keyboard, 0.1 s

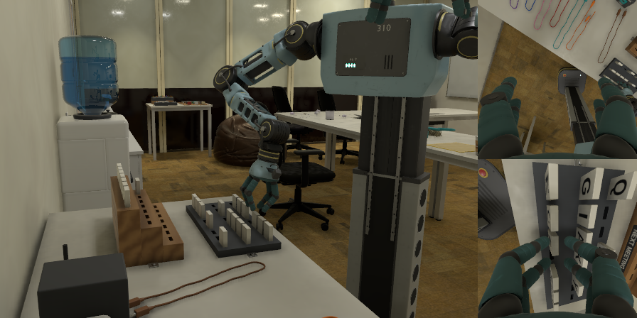R 54 381 1172, -22 97 -8, -92 -23 -32, 20, tips 19 -18 131, 19 18 131, -19 18 131, -19 -18 131. L 280 -93 698, 0 100 0, -77 0 64, 112, tips 19 66 131, 19 -66 131, -19 -66 131, -19 66 131. Base. Camera 468, 0 20 98, 100 -1 0

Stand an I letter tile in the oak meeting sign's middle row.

R> f3
